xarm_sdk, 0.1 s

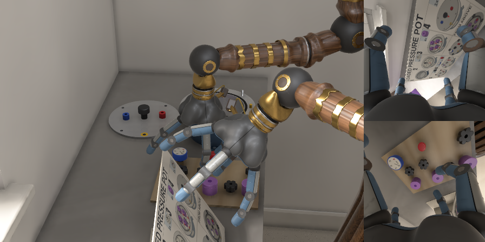R 470 -213 114, 5 -1 -100, 6 100 -1, 174, tips 0 -142 158, 52 0 179, 0 52 179, -140 0 160. L 557 150 291, 64 -9 -76, -54 -76 -36, 195, tips 0 110 179, 110 0 179, 0 -110 179, -110 0 179. Base. Camera 812 1158 1078, -18 -83 -52, -98 22 -2
right.set_servo_cartesian([470.1, -213.4, 114.5, -179.7, 2.9, 176.6])
right.set_gripper_position(758)
right.move_thumb(0.0, -141.7, 157.6)
right.move_index(51.9, -0.1, 178.6)
right.move_middle(0.0, 52.0, 179.0)
right.move_ring(-140.5, -0.1, 160.3)
left.set_servo_cartesian([556.8, 149.8, 290.7, -154.5, -32.1, -49.7])
left.set_gripper_position(850)
left.move_thumb(0.0, 109.7, 178.8)
left.move_index(109.8, 0.0, 178.8)
left.move_middle(0.0, -109.8, 178.8)
left.move_ring(-109.8, 0.0, 178.8)
base.move(0.0, 0.0, 0.0)

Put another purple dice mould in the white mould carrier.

right.set_servo_cartesian([473.2, -187.9, 98.9, -179.8, 0.3, 174.6])
right.set_gripper_position(756)
right.move_middle(0.0, 51.8, 178.9)
right.move_ring(-140.2, 0.0, 159.9)
left.set_servo_cartesian([556.3, 150.0, 290.9, -154.5, -32.2, -49.8])
left.move_ring(-109.9, 0.0, 178.8)
